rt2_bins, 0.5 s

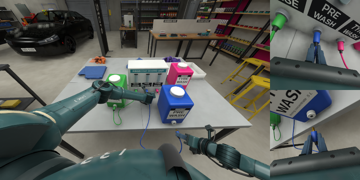R 390 -153 45, 47 56 -68, 26 -83 -50, 17. L 673 97 35, 79 12 -60, 33 -91 25, 7. Base. Head 18 42. Camera 104 26 587, 71 23 -66, 31 -95 0

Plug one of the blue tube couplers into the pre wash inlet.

0 128 128 128 128 128 128 255 117 122 123 128 128 128 171 129 128 128 128 128
